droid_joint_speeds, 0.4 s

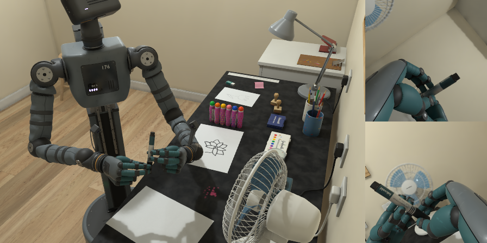R joints 19 20 -36 103 32 -12 60, 505 57 218, 27 94 -20, 90 -18 40, 10, tips 16 32 125, 23 57 126, 8 57 126, -10 43 56, -22 42 51. L joints 15 18 -7 82 140 -52 -23, 491 84 253, -3 -95 30, -94 -8 -34, 10, tips 17 -34 124, 25 -59 125, 6 -59 125, -10 -43 56, -22 -42 51. Torso joints 688. Camera 1246 -88 880, -78 28 -55, 35 94 -2

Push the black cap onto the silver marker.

[0.00, 0.00, 0.00, 0.00, 0.00, 0.00, 0.00, 1.00, 0.000, 0.000, 0.000, 0.000, 0.000, 0.000, 0.000, 0.000, 0.000, 0.000, 0.000, 0.000, 0.000, 0.000, 0.000, 0.00, 0.00, 0.00, 0.00, 0.00, 0.00, 0.00, 0.83, -0.001, 0.032, 0.010, 0.003, -0.021, 0.005, 0.000, -0.022, 0.006, 0.000, 0.000, 0.000, 0.000, 0.000, 0.000, 0.000]
